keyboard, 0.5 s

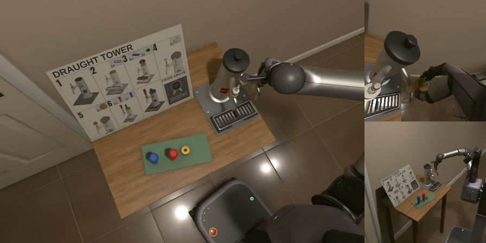R 289 640 354, 0 100 0, 32 0 95, 27, tips 12 19 104, 20 59 105, 5 59 105, -8 36 47. Base. Camera 1668, 6 95 31, 100 -7 0

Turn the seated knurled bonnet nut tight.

> q54 z12 thumb 0 -7 0 index 0 5 0 middle 0 5 0 ring 0 -1 5
